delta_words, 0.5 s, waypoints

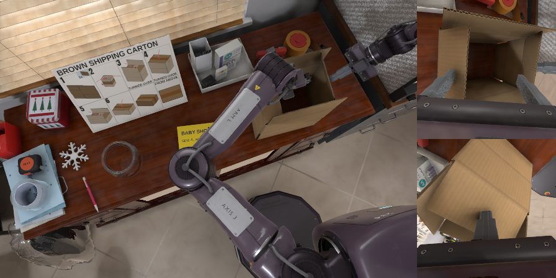R 433 815 450, -60 79 -16, 64 36 -68, 0. L 259 779 399, 36 86 35, 89 -43 14, 110. Base. Camera 1065, 0 96 27, 100 0 0

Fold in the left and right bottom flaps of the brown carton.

R left 22 down 23 near 6 tipnear 14 cw 14 tipleft 1 L right 41 down 41 away 14 tipnear 3 ccw 3 tipleft 12 B500500500
